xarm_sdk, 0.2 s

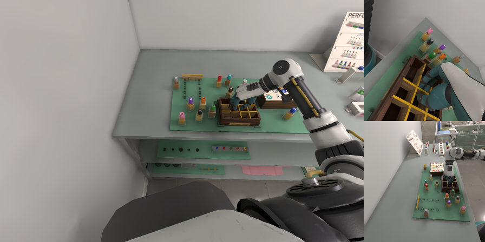R 427 -398 54, 4 2 -100, 33 94 3, 9, tips 15 35 125, 24 58 125, 6 58 125, -10 42 58, -22 41 53. Base. Camera 79 -26 579, 55 -16 -82, -28 -96 1
arm.set_servo_cartesian([426.8, -397.6, 54.5, 178.4, 1.6, 160.8])
arm.set_gripper_position(77)
arm.move_thumb(14.7, 34.6, 124.8)
arm.move_index(24.1, 58.1, 125.5)
arm.move_middle(6.4, 58.5, 125.4)
arm.move_ring(-10.3, 42.4, 58.1)
arm.move_little(-21.8, 41.0, 52.8)
base.move(0.0, 0.0, 0.0)

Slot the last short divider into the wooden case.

arm.set_servo_cartesian([426.8, -397.3, 55.0, 178.4, 1.6, 160.8])
arm.set_gripper_position(124)
arm.move_thumb(14.7, 32.6, 124.8)
arm.move_index(24.2, 61.3, 124.9)
arm.move_middle(6.4, 62.0, 124.9)
arm.move_ring(-10.3, 40.4, 64.1)
arm.move_little(-21.8, 41.0, 55.4)
base.move(0.1, 0.1, 0.0)
